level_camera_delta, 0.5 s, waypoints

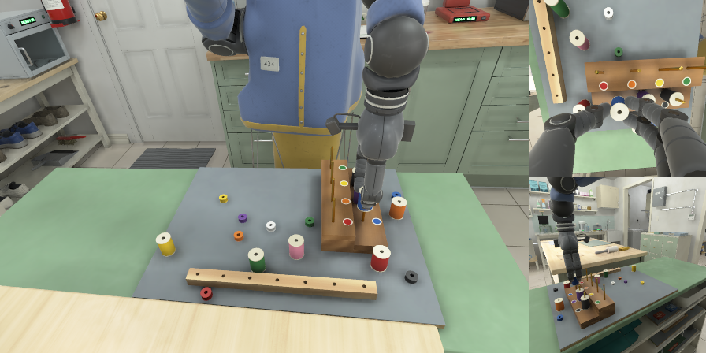R 162 390 439, -1 100 4, 26 -3 97, 19, tips 0 -21 176, 15 20 178, -15 19 178. Camera 509, -5 61 79, 100 9 0

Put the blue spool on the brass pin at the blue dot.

R500541500500500500485t500511496i500489497m500492498
